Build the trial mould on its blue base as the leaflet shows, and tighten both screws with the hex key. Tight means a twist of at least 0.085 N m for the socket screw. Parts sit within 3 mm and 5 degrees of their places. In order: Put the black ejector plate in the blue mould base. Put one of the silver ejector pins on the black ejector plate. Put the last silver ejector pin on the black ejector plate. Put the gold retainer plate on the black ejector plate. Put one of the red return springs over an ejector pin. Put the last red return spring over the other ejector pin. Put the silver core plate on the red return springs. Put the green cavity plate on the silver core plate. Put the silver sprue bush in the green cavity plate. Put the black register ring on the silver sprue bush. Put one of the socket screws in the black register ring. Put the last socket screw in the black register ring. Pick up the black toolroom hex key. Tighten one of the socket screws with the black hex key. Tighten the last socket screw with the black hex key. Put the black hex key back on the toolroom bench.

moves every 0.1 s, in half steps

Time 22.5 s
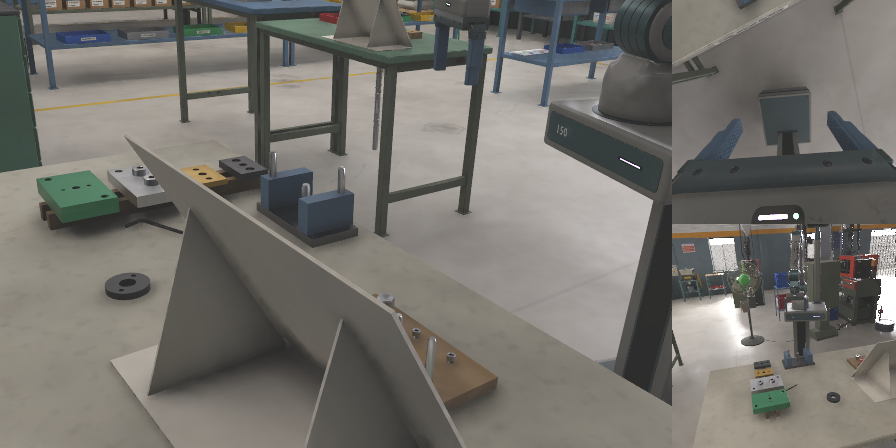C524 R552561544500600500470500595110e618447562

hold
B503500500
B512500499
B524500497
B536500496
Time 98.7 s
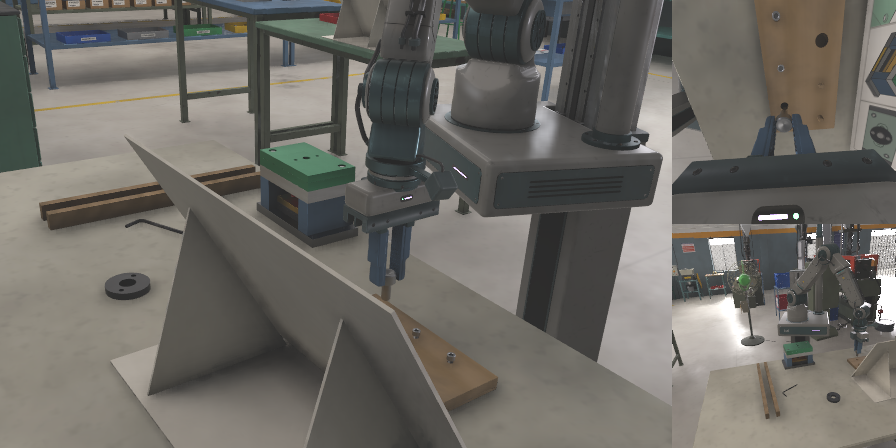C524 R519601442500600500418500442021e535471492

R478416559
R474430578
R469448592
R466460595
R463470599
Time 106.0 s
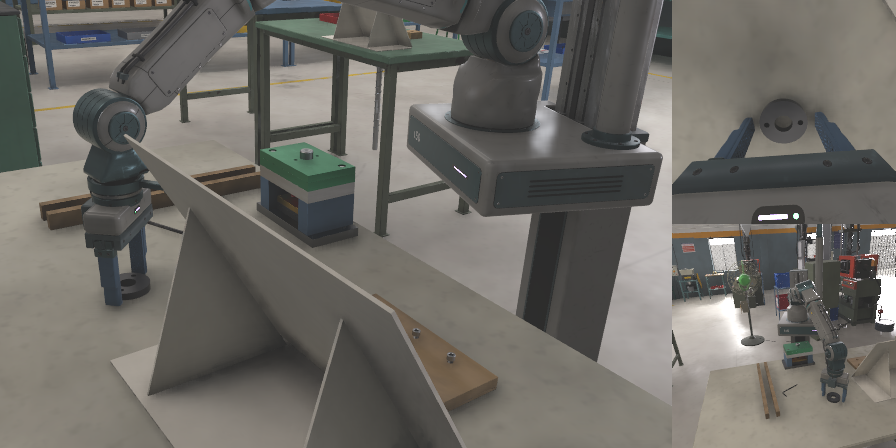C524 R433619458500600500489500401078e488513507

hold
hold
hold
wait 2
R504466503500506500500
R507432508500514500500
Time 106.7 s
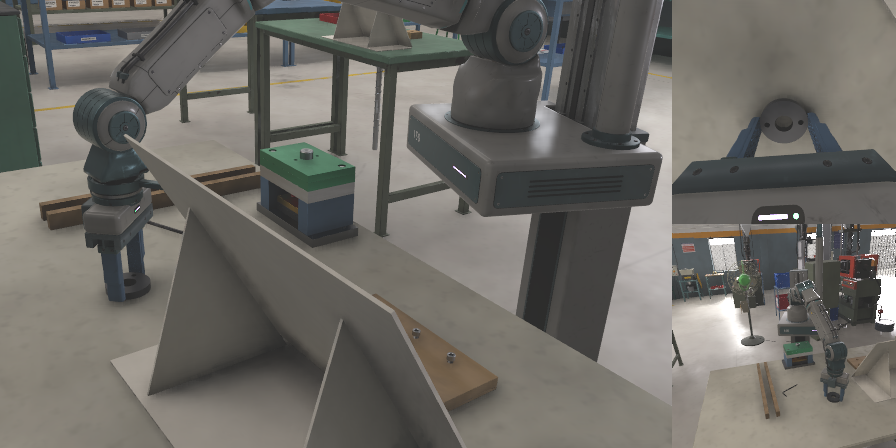C524 R433618458501600500488500401059e489512508

R516404520500520502500
R530404533500524500500
R544410546500526500500
R556422557500526498500
R564436566500526498500
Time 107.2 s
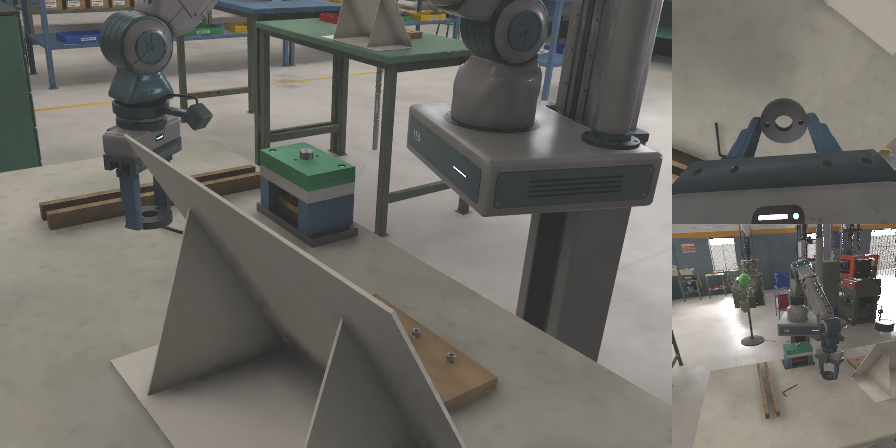C524 R441595468500600500467500406059e497487516

R569448572500526498500
R572460576500526498500
R574468579500526500500e562428535
R573474581500526500500
R576478579500526498500
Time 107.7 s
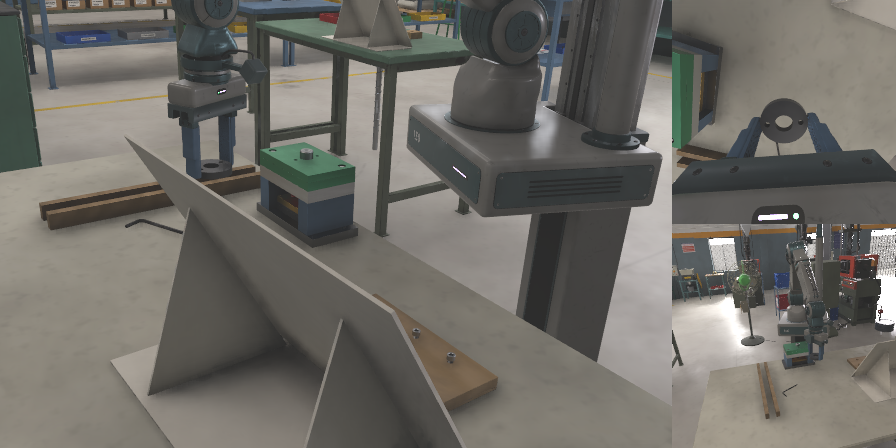C524 R460585488499600499446499416059e513466526

R575484581500526498500
R575488581500526498500
R577490579500526500500
R577492579502526500500
R576496579502524498500
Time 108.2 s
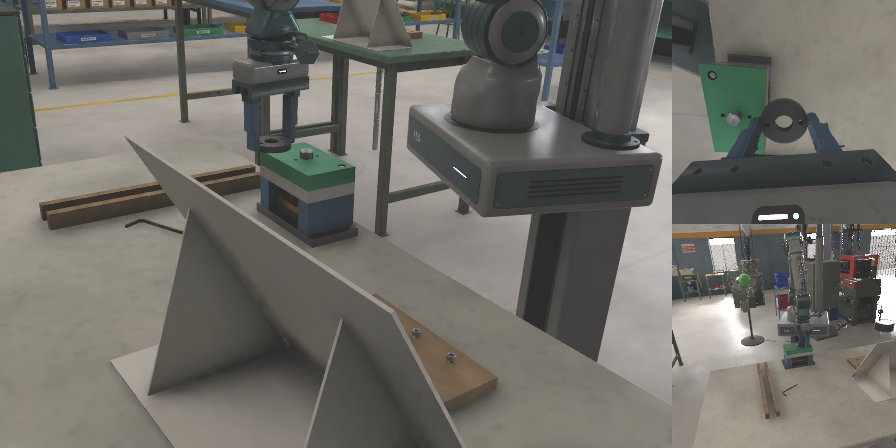C524 R480582509499600500427499431059e528454536

R569502573500524498500
R548514553500518498500
R528524530500512500500
R510518512
hold
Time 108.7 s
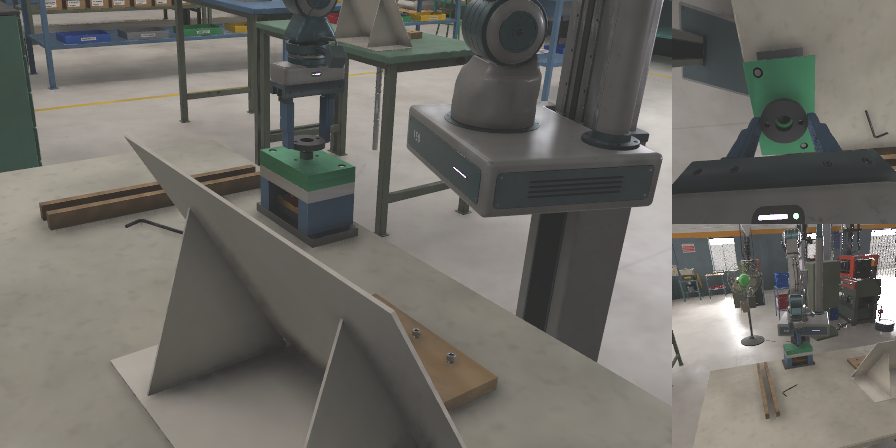C524 R491585521500600500418500442059e533452540

R500498500
hold
hold
hold
R500504500
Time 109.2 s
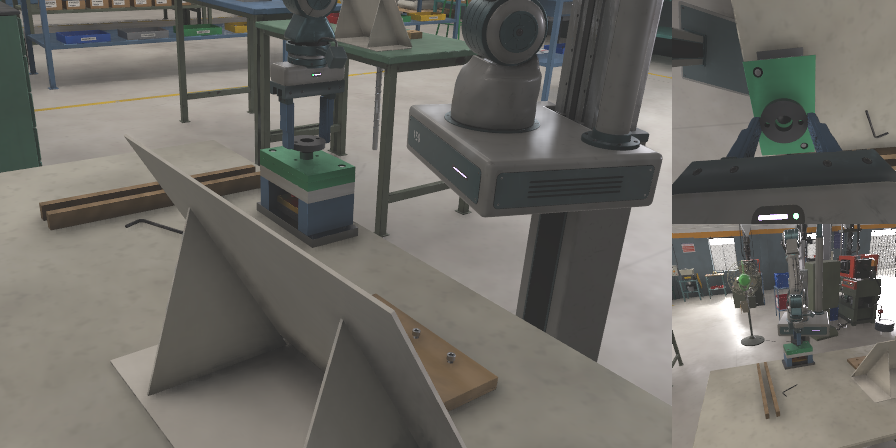C524 R491585521500600500418500442059e533452540

R500508500
R500512500
R500514500
R500518500
R500518500
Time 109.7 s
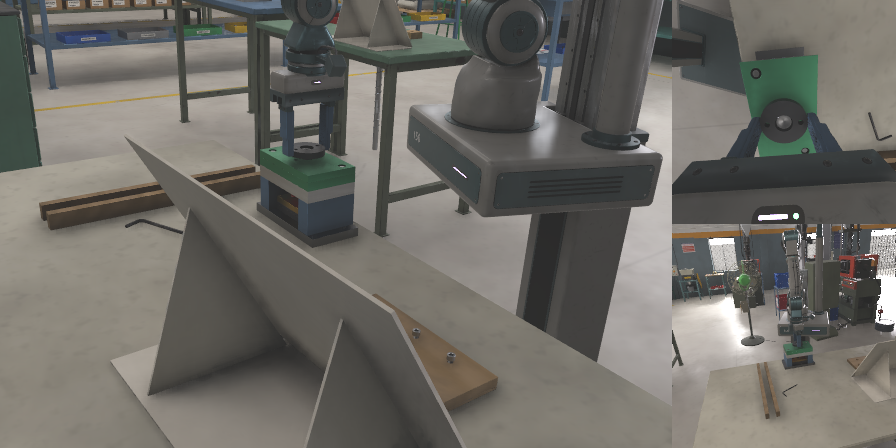C524 R491589521500600500418500442059e530453539

R500510500
hold
hold
R500500500500500500515
hold
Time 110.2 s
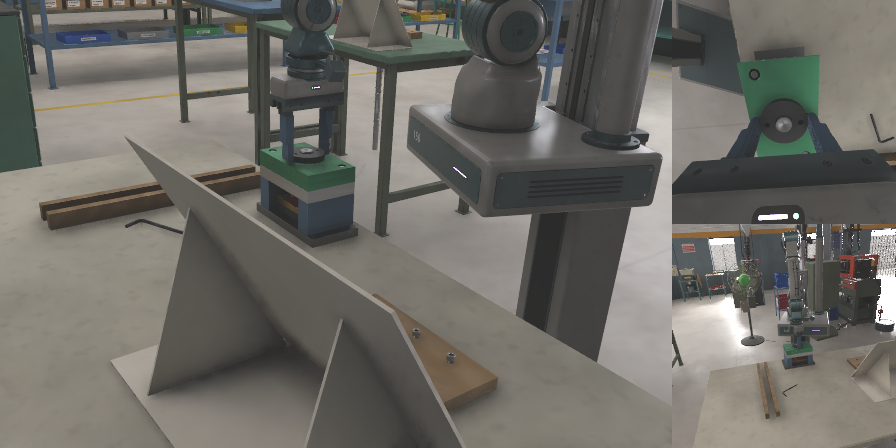C524 R491590521500600500418500442064e529454538

hold
hold
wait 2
R500484498
R504470491
R516470462
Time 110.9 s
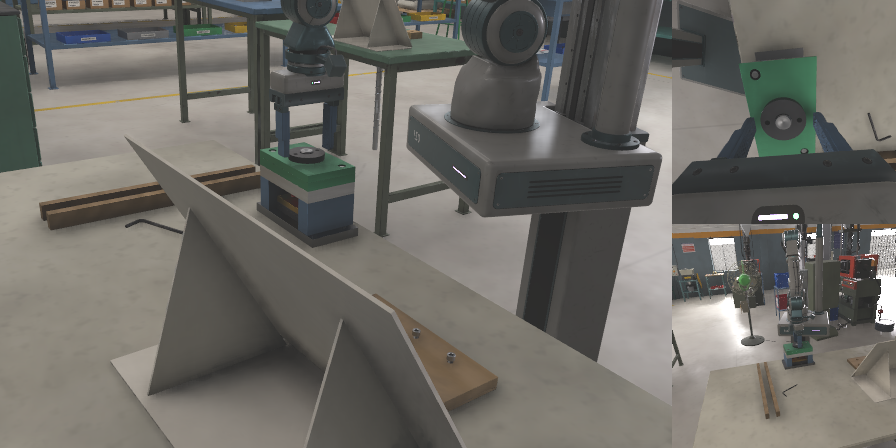C524 R491587520500600500418500442074e532452539

R528482432
R535492409
R539498400500500500460
R542500398500500500460
R542502398500500498466
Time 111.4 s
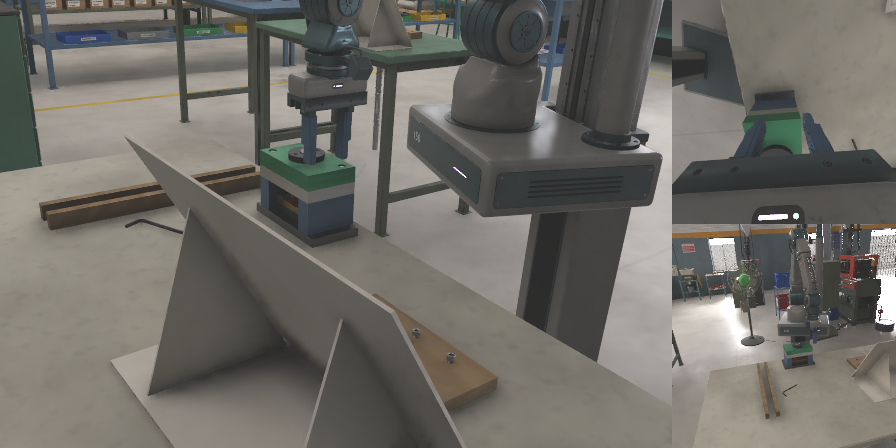C524 R500585498500600500418500442034e536452530

R542504396e509510445
R542506398
R542506396
R540508398
R540510398
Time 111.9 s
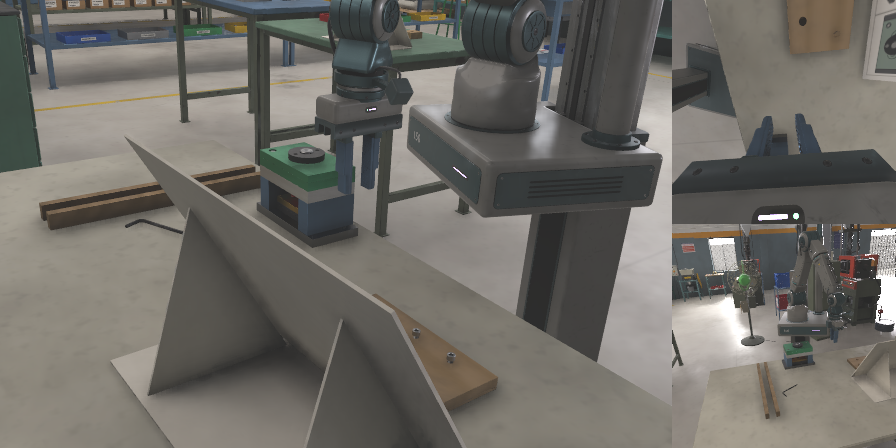C524 R511586471500600501418501442028e538456515

R542514398
R541518400
R540522404
R534524413
R530526426
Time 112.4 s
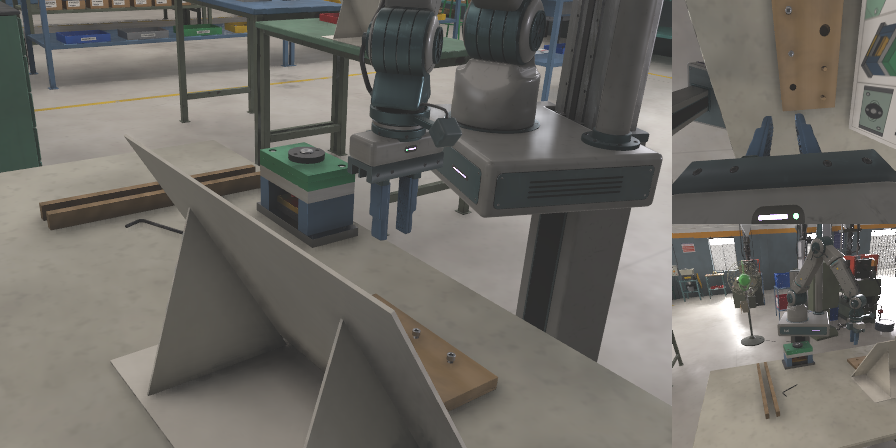C524 R521591446500600501418501442028e539464498

R526530436
R525536440
R521546447
R517554457
R510560471
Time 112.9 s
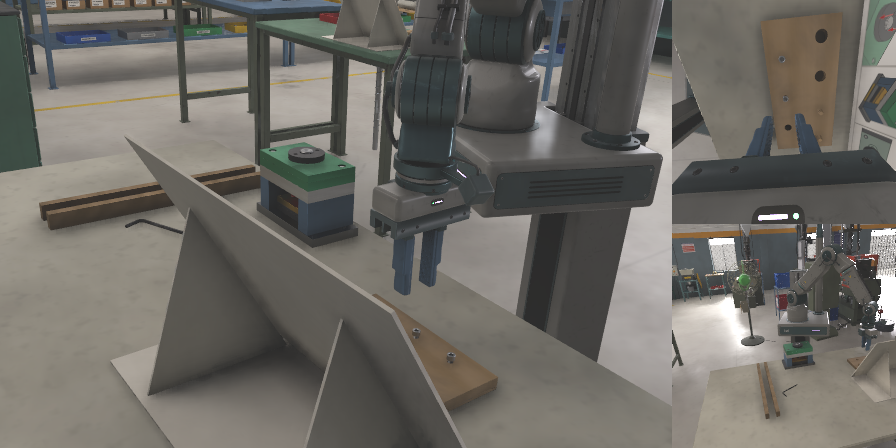C524 R527602431501600501418501442028e540475485

R506558483e504538462
R501536494e504522478
R502512498e501506494
hold
hold
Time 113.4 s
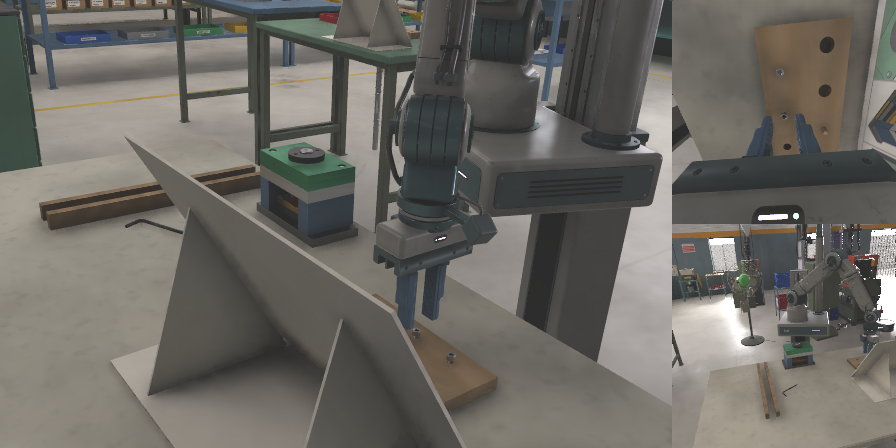C524 R528610429500600500418501442028e540481480

R498514500
R500528502
R500526502
R500512500
hold
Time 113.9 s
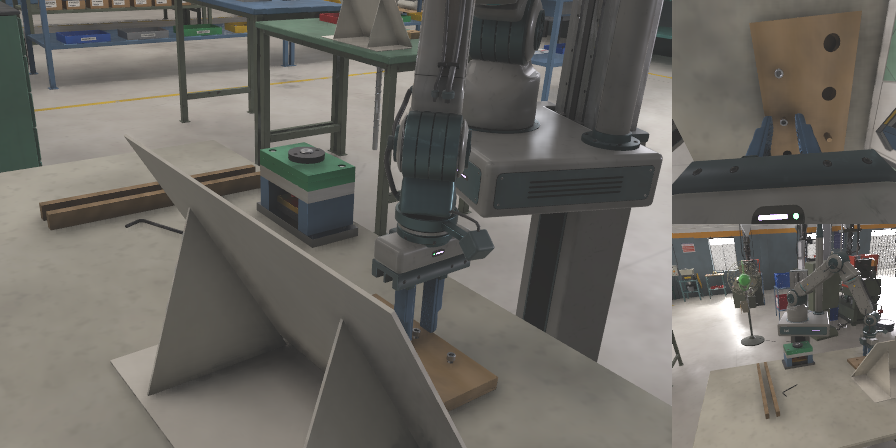C524 R528614429501600500418501442028e539483478

hold
R500500502498500500472
hold
R500500500500500500500
hold
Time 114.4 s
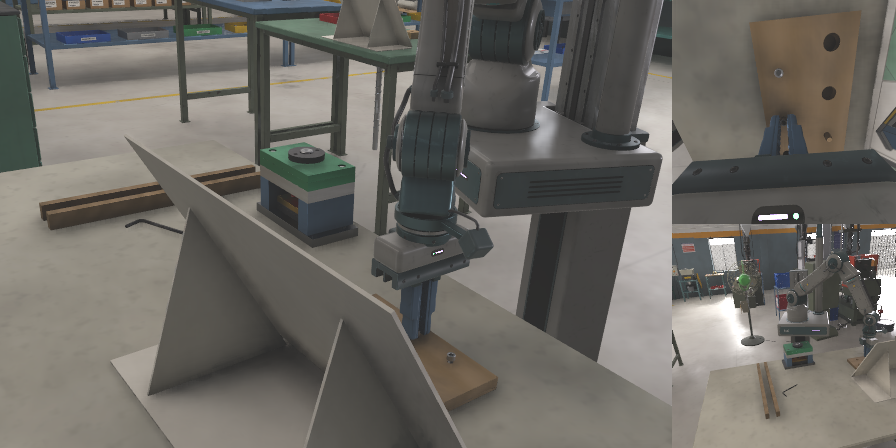C524 R528614429501600500418500442009e539483478

R500500500
hold
hold
hold
R500466502
R499432504
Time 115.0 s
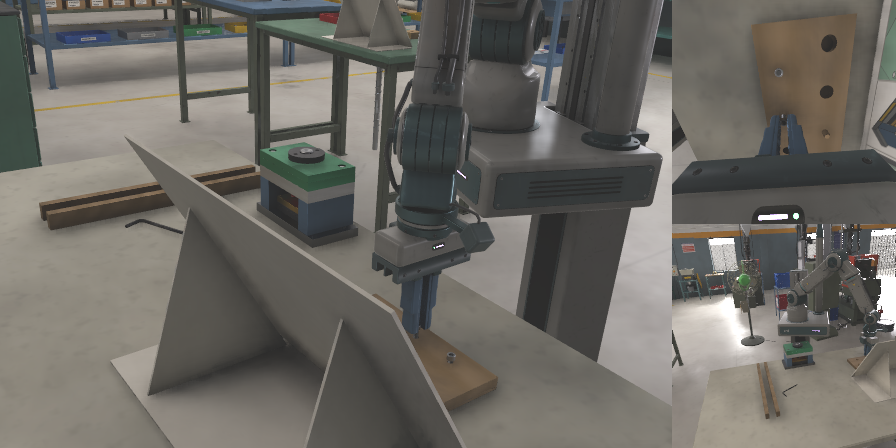C524 R528610429500600500418500442009e539482479

R494408519500504500500
R488406538500508500500
R479416563500510500500
R472430584500510500500
R468446595502510500500
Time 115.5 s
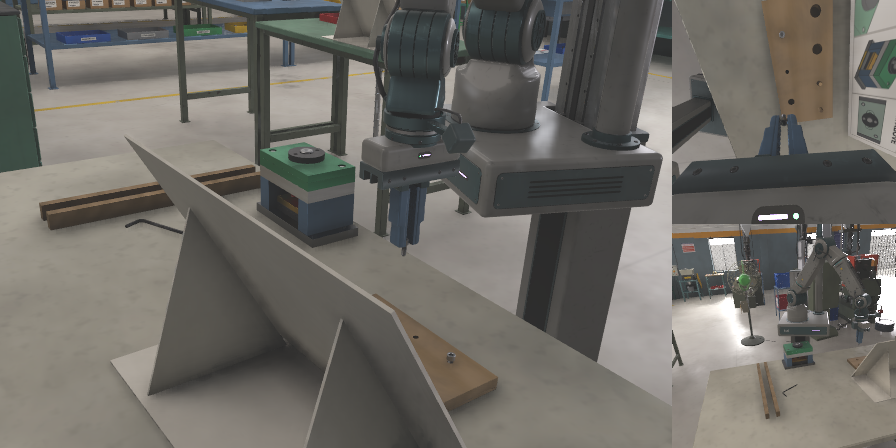C524 R523589444500600499414499448009e541465497

R465458599502510500500
R464470603502510498500
R464474607500508498500
R463480609500508500500
R464484607502510500500
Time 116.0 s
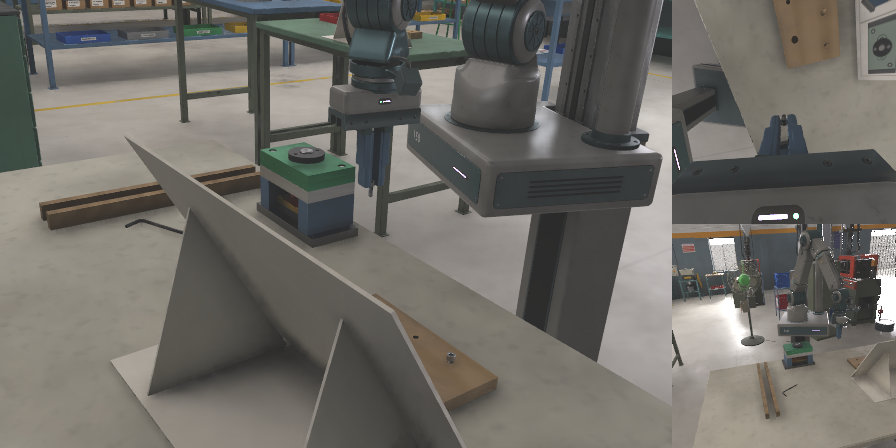C524 R514581471500600499410500456009e542454516

R464486607502510500500
R461488608502510500500
R463492609500510500500
R463494609500510500500
R463496609502508500500
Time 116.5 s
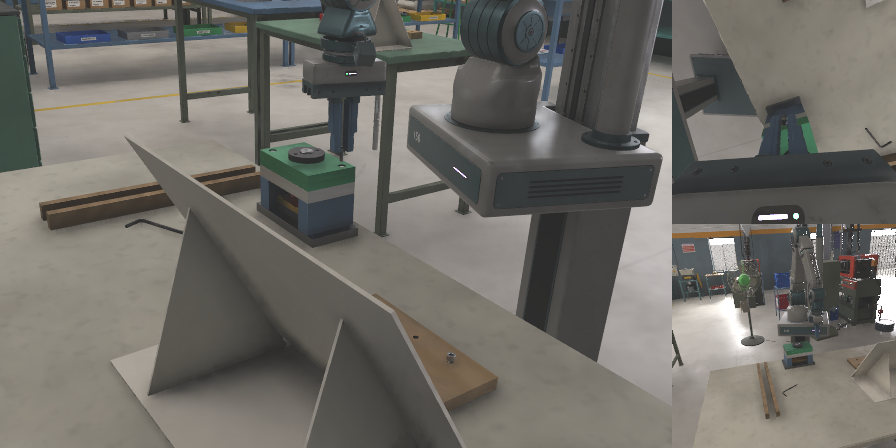C524 R504579499500600499407500464009e544449531

R463498609502508500500
R464500607500510500500
R465504601500510500500e493498523
R474514574502506500500
R485524542502504500500
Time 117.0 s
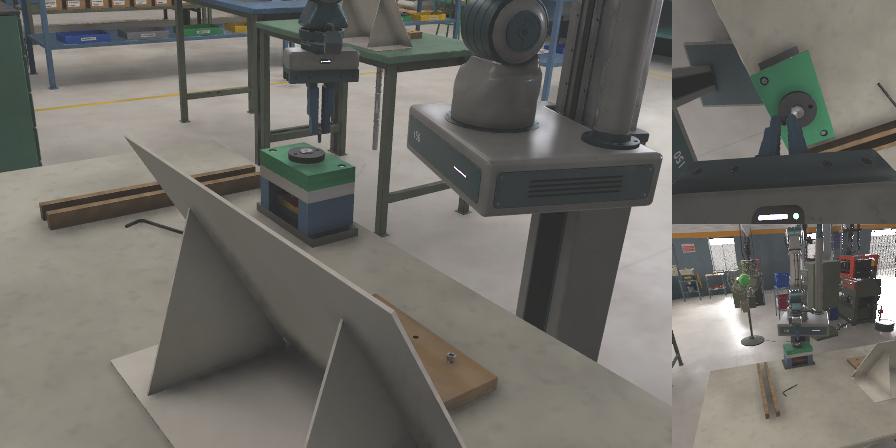C524 R495581523500600500404500471009e542449538

R492518517
hold
R500500500
hold
hold
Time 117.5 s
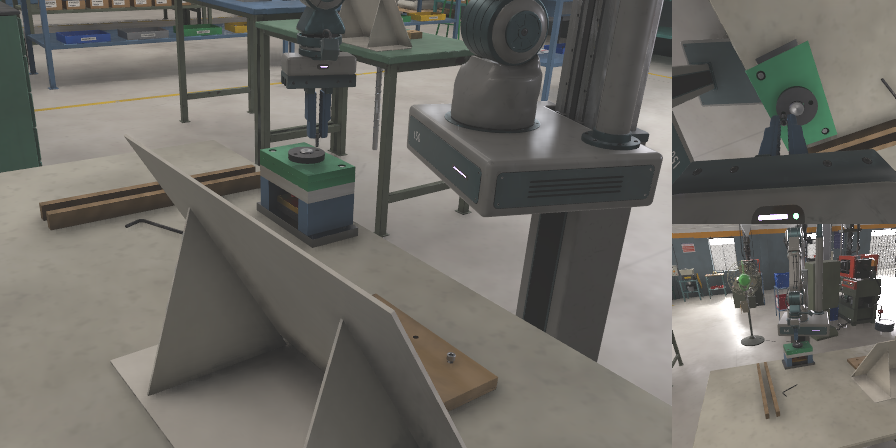C524 R495582524500600500404500471009e540449538

R502504500
R502508500
R500512498
R498514498
R500518500
